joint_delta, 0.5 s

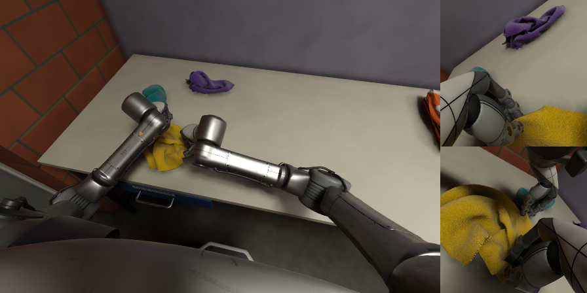R joints 45 6 -69 99 21 -72 40, 499 206 839, 1 1 -100, 62 78 2, 0, tips 18 47 132, 25 63 135, 7 61 135, -11 58 132. L joints 11 33 -17 113 12 -81 40, 597 355 839, 2 1 -100, -98 -21 -2, 1, tips 18 -44 132, 26 -60 135, 6 -64 135, -11 -58 131. Torso joints 750. Base. Head 12 55. Camera 124 16 1438, 56 12 -82, 21 -98 0

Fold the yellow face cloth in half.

R518508506520530487478500t502525488i497480492m499491496r500499500 L504507510519521485496499t503473487i497517493m500510495r500500500 E500500
